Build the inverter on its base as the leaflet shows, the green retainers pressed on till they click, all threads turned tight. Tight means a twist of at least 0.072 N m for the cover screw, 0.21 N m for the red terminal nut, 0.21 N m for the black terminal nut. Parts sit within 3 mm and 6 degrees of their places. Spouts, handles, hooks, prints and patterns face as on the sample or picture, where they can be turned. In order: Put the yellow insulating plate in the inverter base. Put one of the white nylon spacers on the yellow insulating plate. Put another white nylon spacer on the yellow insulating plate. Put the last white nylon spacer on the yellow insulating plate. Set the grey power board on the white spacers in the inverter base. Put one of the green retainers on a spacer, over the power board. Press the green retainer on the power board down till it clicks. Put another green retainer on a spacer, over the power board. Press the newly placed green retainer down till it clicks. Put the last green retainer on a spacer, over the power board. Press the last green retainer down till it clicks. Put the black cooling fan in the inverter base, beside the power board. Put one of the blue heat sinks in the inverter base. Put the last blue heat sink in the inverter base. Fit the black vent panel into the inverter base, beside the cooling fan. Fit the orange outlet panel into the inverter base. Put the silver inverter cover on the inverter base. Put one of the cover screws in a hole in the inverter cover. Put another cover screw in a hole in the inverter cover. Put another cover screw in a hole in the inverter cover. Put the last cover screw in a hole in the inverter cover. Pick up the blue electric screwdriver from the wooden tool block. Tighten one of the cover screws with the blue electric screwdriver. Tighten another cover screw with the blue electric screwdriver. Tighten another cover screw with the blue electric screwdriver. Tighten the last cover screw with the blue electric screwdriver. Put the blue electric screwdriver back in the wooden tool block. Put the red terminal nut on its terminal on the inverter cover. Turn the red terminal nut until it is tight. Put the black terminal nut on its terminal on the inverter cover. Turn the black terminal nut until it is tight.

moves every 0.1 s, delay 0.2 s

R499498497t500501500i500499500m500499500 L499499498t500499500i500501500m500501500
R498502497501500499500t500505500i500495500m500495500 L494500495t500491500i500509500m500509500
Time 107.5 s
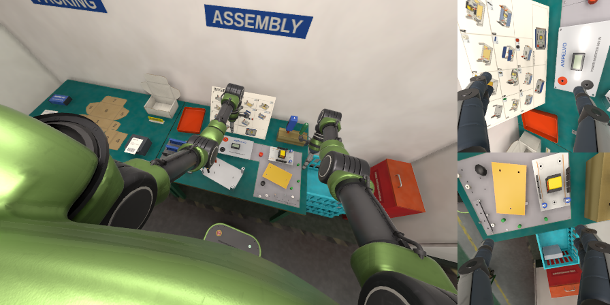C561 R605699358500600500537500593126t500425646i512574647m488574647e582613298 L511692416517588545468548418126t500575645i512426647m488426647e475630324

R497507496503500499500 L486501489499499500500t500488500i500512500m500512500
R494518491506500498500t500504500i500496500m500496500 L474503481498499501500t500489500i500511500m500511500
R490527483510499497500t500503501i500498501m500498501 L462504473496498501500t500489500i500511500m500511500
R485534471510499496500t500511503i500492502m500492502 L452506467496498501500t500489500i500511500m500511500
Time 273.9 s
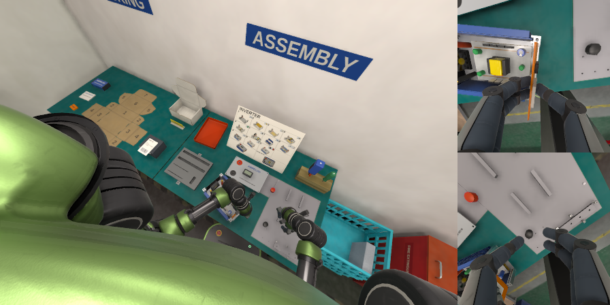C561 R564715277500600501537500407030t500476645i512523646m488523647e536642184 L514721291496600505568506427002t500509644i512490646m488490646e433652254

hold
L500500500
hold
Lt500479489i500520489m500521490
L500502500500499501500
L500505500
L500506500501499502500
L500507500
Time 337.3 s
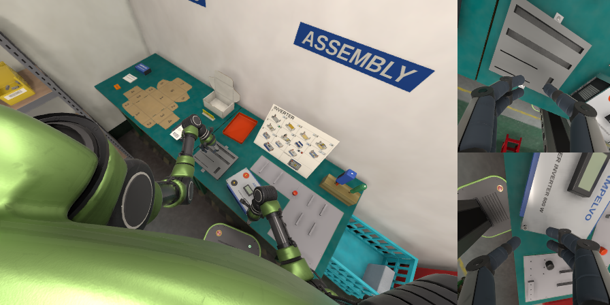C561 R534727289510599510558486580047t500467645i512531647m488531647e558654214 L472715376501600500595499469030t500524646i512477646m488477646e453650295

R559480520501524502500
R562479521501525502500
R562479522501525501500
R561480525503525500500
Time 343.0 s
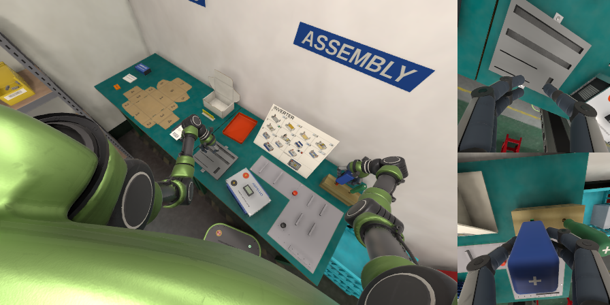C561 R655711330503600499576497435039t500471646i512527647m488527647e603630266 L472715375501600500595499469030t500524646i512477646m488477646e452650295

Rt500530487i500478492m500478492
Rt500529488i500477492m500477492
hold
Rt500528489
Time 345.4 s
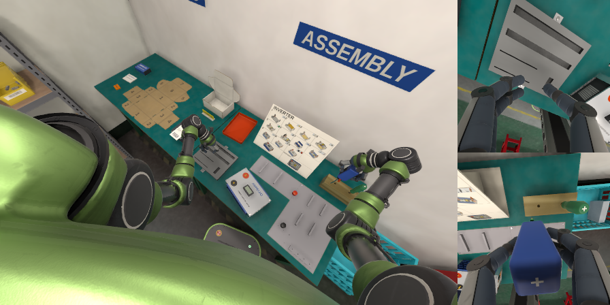C561 R641689327503600499576497436036t500473644i512526646m488526646e591640258 L472715375500600500595499469030t500524646i512477646m488477646e452650294

R430500482500499501500
R430500482
R430500482500499500500
R430500481
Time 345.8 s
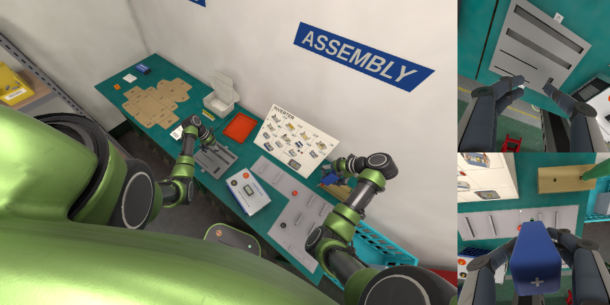C561 R618690321503600499577497436036t500473644i512526646m488526646e576649248 L472715375501600500595499469030t500524646i512477646m488477646e453650295

R430500481499499501500
R430500481500499501500
R430500481500499501500
R431500482500499501500
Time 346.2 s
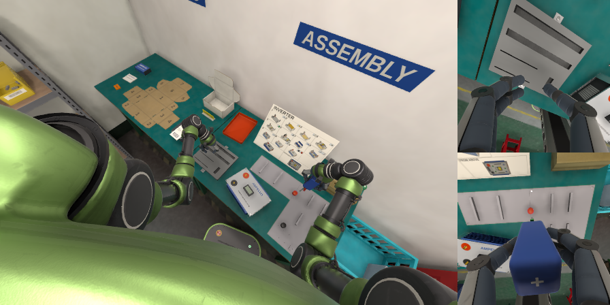C561 R595690316503600498578497437036t500474644i512526646m488526646e562653236 L472715375501600500595499469030t500524646i512477646m488477646e453650295

R432500482
R437500483500499501500
R445500485
R457499488500499501500
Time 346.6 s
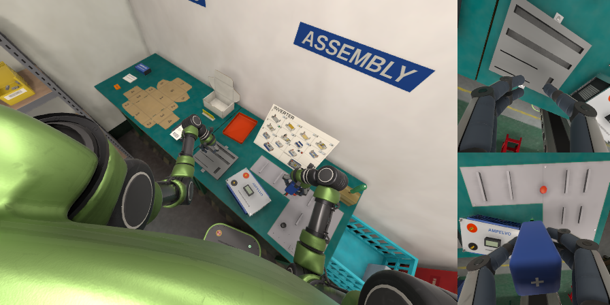C561 R572691310503600498578497438036t500474644i512526646m488526646e554654223 L472715375501600500595499469030t500524646i512477646m488477646e453650295

R469499491
R482499494
hold
hold
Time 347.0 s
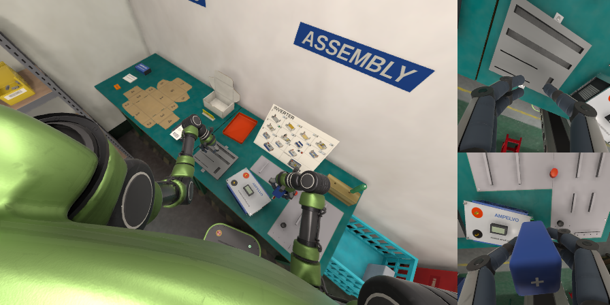C561 R558691307503600498579497439036t500474644i512526646m488526646e553654215 L472715375501600500595499469030t500524646i512477646m488477646e453650295

hold
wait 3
R500500499
hold
hold
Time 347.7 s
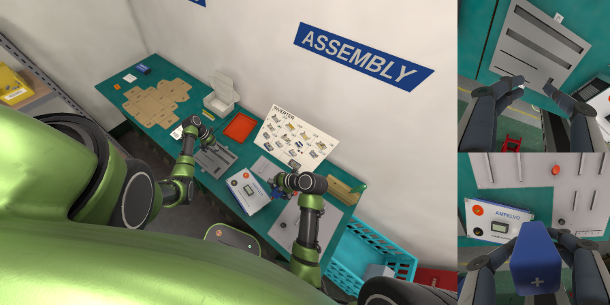C561 R557691306502600498579497439036t500474644i512526646m488526646e553654214 L472715375501600500595499469030t500524646i512477646m488477646e453650295

hold
R501501498
R501504498
hold
hold
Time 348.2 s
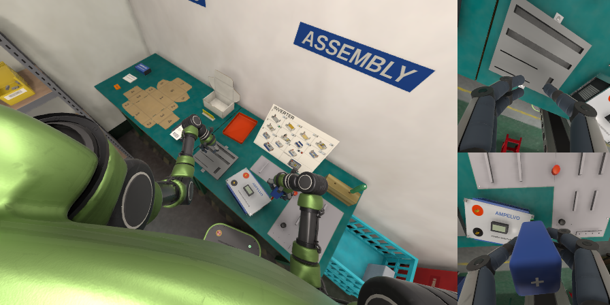C561 R557692306502600498579497439036t500474644i512526646m488526646e553654214 L472715375501600499595499469030t500524646i512477646m488477646e453650295

Rt500527490i500476492
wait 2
R500500499
R500503499
R501506499
R501507499
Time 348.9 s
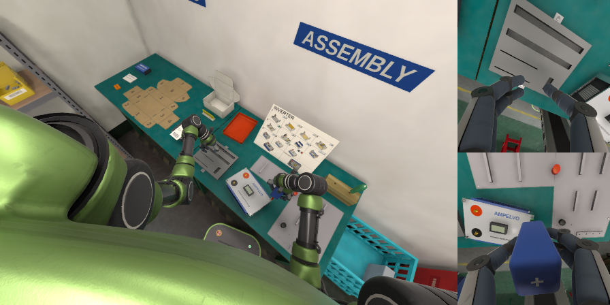C561 R557693306502600498579497439036t500473644i512526647m488526646e552654213 L472715375501600500595499469030t500524646i512477646m488477646e453650295

R501507499
R500507499
R500508498
R500507498
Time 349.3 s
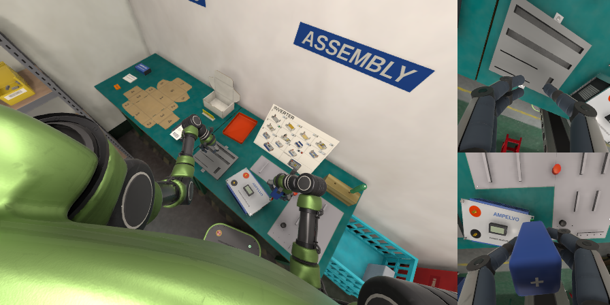C561 R557695307502600498579497439036t500473644i512526646m488526646e552654213 L472715375501600500595499469030t500524646i512477646m488477646e453650295

R500505498
hold
hold
hold
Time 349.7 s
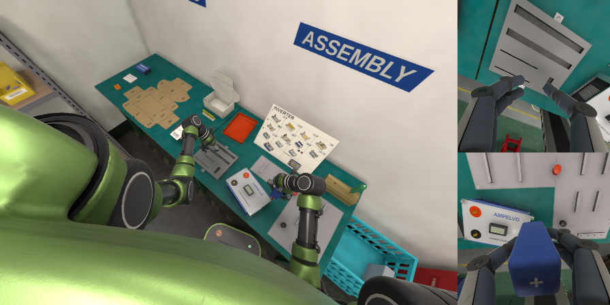C561 R558695307502600499579497439035t500473644i512526646m488526646e553654214 L472715376501600500595499469030t500524646i512477646m488477646e453650296

R500505497
hold
hold
hold
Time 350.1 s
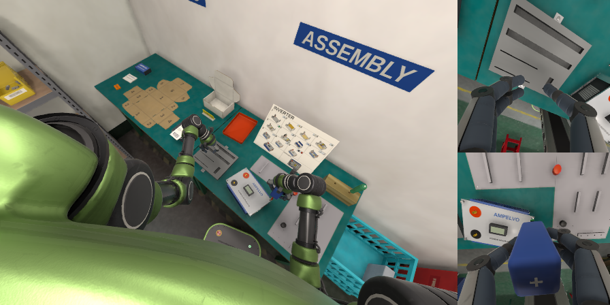C561 R557695307502600499579497439035t500473644i512526646m488526646e553654214 L472715376501600500595499469030t500524646i512477646m488477646e453650296

hold
R500505497
hold
R500505497
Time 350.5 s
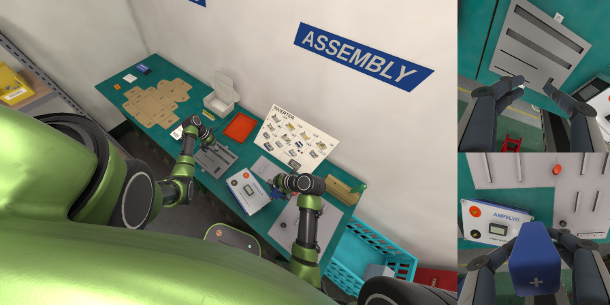C561 R557695307502600499579497439035t500473644i512526646m488526646e553654214 L472715376501600500595499469030t500524646i512477646m488477646e453650296

hold
R500506498
hold
hold
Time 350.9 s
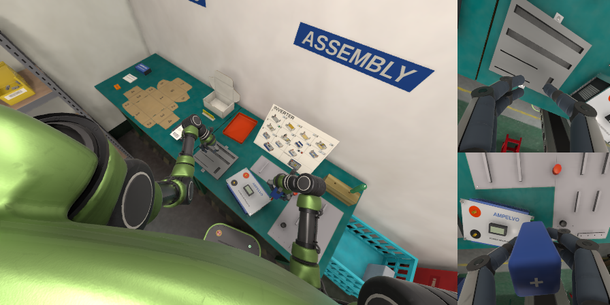C561 R557695307502600499579497439035t500473644i512526646m488526646e553654214 L472715376501600500595499469030t500524646i512477646m488477646e453650296

hold
hold
hold
hold
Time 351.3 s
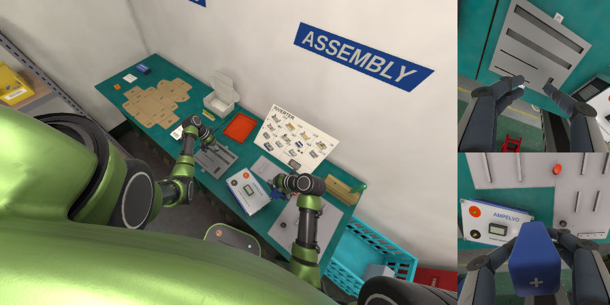C561 R557695307502600499579497439035t500473644i512526646m488526646e553654214 L472715376501600500595499469030t500524646i512477646m488477646e453650296

hold
hold
R500505498
hold
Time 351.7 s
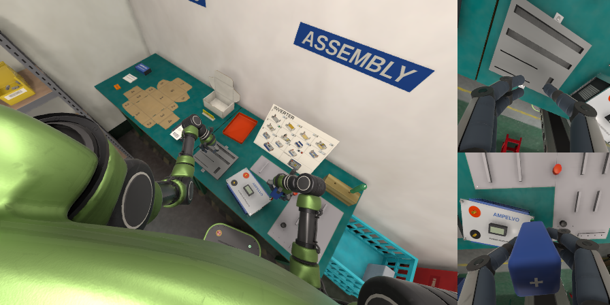C561 R557695307502600499579497439035t500473644i512526646m488526646e553654214 L472715376501600500595499469030t500524646i512477646m488477646e453650296

R500505498
R501505498500501500500
hold
R500506498
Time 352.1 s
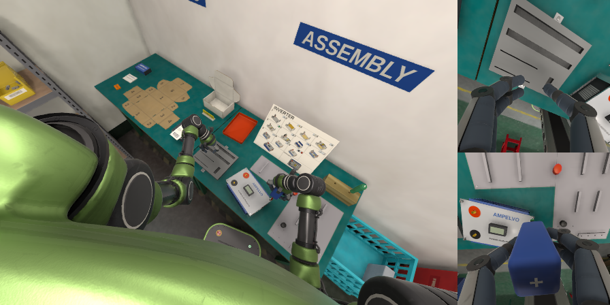C561 R557696307502600499579497439036t500473644i512526646m488526646e553654214 L472715376501600500595499469030t500524646i512477646m488477646e453650296

hold
R500505498
hold
hold
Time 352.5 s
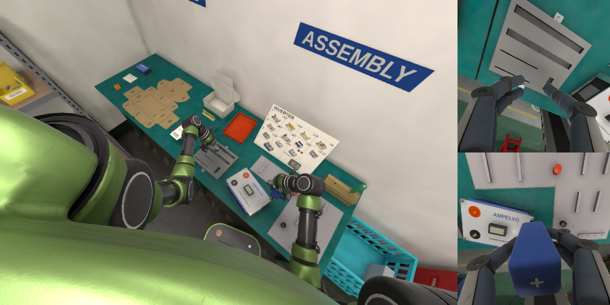C561 R557696307502600499579497439036t500474644i512526646m488527646e553654214 L472715376501600500595499469030t500524646i512477646m488477646e453650296

hold
hold
hold
R501504498499499500500
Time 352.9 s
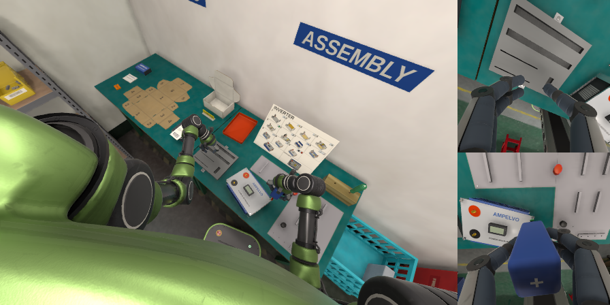C561 R557696307502600499579497439036t500474644i512526646m488527646e553654214 L472715376501600500595499469030t500524646i512477646m488477646e453650296

R501502498499496500500
R501501498500493500500
R501499498500492500500
R500495498500493500500i500476491m500476492
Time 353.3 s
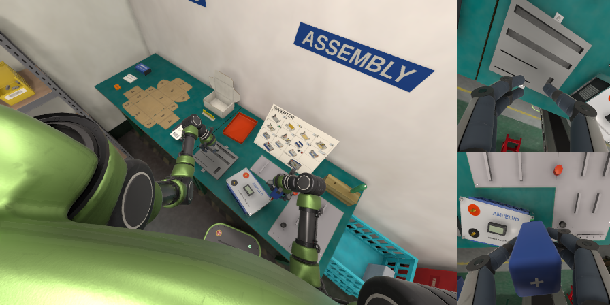C561 R557695307503600498581497442036t500474644i512526646m488526646e553654214 L472715376501600500595499469030t500524646i512477646m488477646e453650296

R500491497
R500491498
R500493498
hold
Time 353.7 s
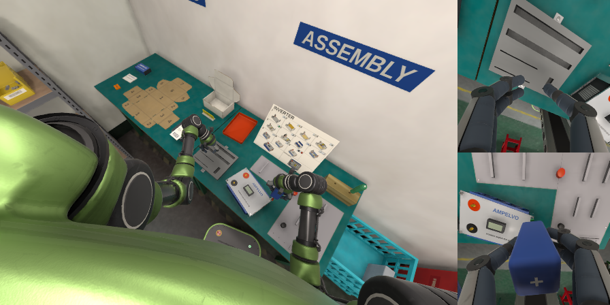C561 R557694306503600499585497448036t500473644i512526646m488526646e553654215 L472715375501600499595499469030t500524646i512477646m488477646e453650295

hold
hold
R497497503
R494495508
R487495518
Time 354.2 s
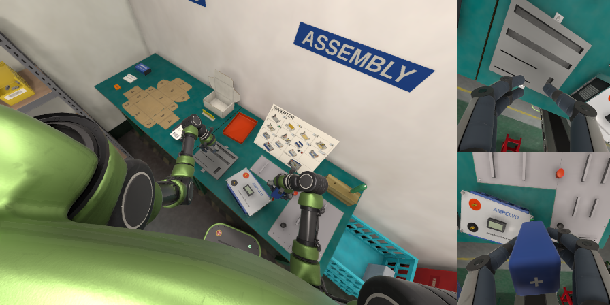C561 R557693306503600499585497448036t500473644i512526646m488526646e553654215 L472715375501600499595499469030t500524646i512477646m488477646e453650295

R481496528
R473497539
R468498548500501500500
R463498554
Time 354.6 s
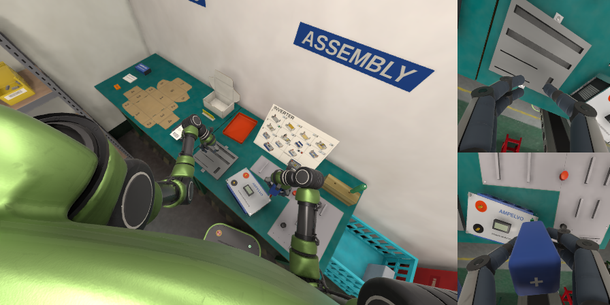C561 R554692312503600498585497448036t500473644i512526646m488526646e554654220 L472715376501600500595499469030t500524646i512477646m488477646e453650295

R461498557500501500500
R461497558
R462497557500501500500
R465496552
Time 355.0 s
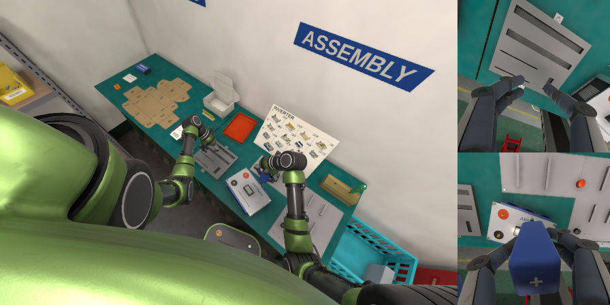C561 R543692329503600498585496447036t500473644i512526646m488526646e555654236 L472715375501600500595499469030t500524646i512477646m488477646e453650295

R469497546501501500500
R476497535
R482497525
R490497514
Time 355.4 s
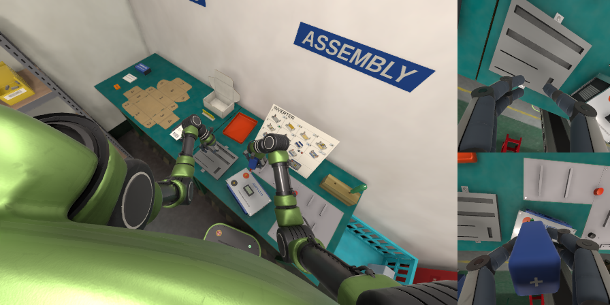C561 R531692347503600497584495446036t500473644i512526646m488526646e552650254 L472715375501600499595499469030t500524646i512477646m488477646e453650295

hold
hold
hold
hold
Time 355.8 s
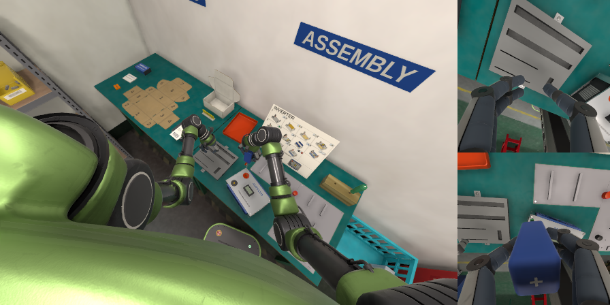C561 R526692354503600497584496446036t500473644i512526646m488526646e550647260 L472715375501600499595499469030t500524646i512477646m488477646e453650294

hold
hold
R501499498
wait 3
R500500499
R500502500
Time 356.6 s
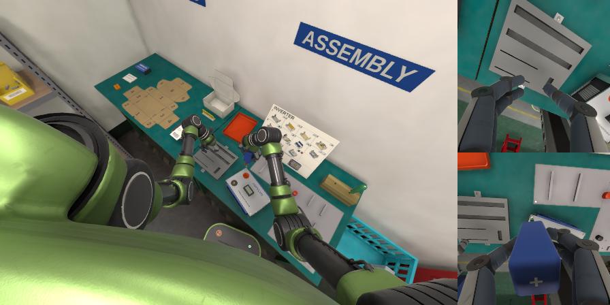C561 R526692354503600498584496446036t500473644i512526646m488526646e550648260 L472715375501600499595499469030t500524646i512477646m488477646e453650295

hold
hold
R500499499
hold
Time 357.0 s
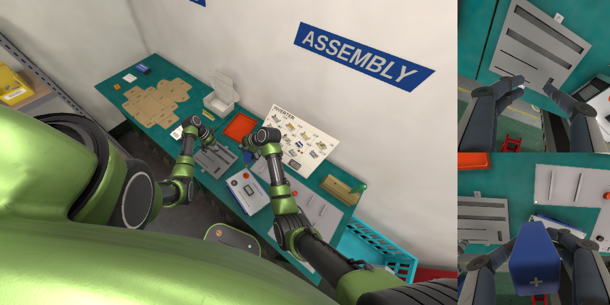C561 R526693354503600498584496446036t500473644i512526646m488526646e550647260 L472715375501600499595499469030t500524646i512477646m488477646e453650295

hold
R500500498
R500503498
R501506498
R501507498
R501507498
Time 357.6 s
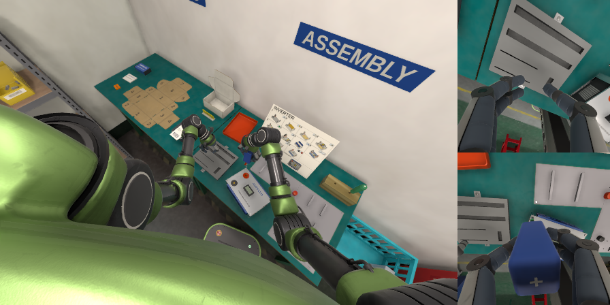C561 R526694354503600498584496446036t500473644i512526646m488526646e550647260 L472715375501600499595499469030t500524646i512477646m488477646e453650295

R501508498
hold
R501506498
hold
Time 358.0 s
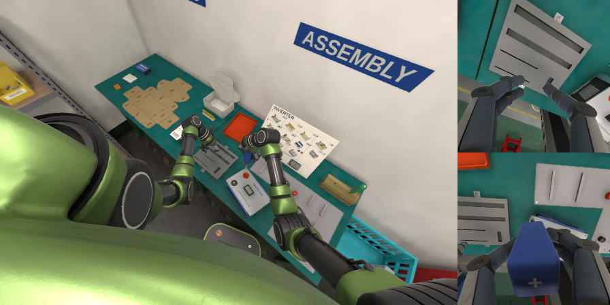C561 R526695355503600498584496446035t500473644i512526646m488526646e551647261 L472715375501600500595499469030t500524646i512477646m488477646e453650295

hold
hold
hold
hold
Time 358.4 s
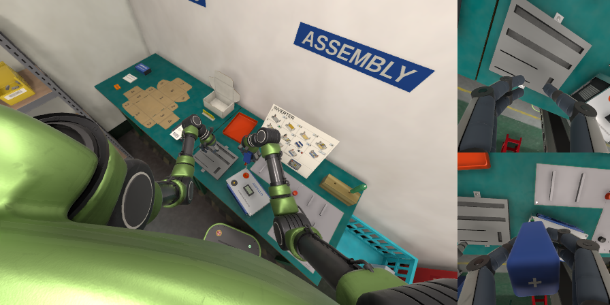C561 R526695355503600498584496446035t500473644i512526646m488526646e550647261 L472715376501600500595499469030t500524646i512477646m488477646e453650295

hold
hold
R501506497
hold
